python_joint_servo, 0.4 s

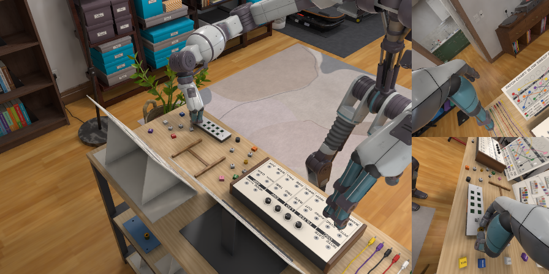R joints 50 55 -44 91 83 -72 -56, 634 -360 23, -5 -18 -98, 22 96 -19, 4, tips 23 39 134, 27 72 136, 8 54 93. L joints 99 64 -60 88 73 -80 20, 771 488 482, 0 0 -100, -100 0 0, 119, tips 22 14 152, 30 -130 154, 6 -130 154. Torso joints 534. Base. Camera 1186 668 936, -38 -65 -66, -86 52 -1
right.servo_j([0.868, 0.954, -0.765, 1.584, 1.453, -1.265, -0.983])
right.gripper.move(0.004)
right.move_thumb(0.023, 0.039, 0.134)
right.move_index(0.027, 0.072, 0.136)
right.move_middle(0.008, 0.054, 0.093)
left.servo_j([1.723, 1.117, -1.039, 1.533, 1.272, -1.404, 0.355])
left.gripper.move(0.119)
left.move_thumb(0.022, 0.014, 0.152)
left.move_index(0.030, -0.130, 0.154)
left.move_middle(0.006, -0.130, 0.154)
torso.move(0.534)
base.move(0.000, 0.000, 0.000)

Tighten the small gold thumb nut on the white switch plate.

right.servo_j([0.790, 1.015, -0.741, 1.704, 1.232, -1.086, -0.327])
right.gripper.move(0.000)
right.move_thumb(0.024, 0.047, 0.131)
right.move_index(0.028, 0.065, 0.133)
right.move_middle(0.009, 0.054, 0.086)
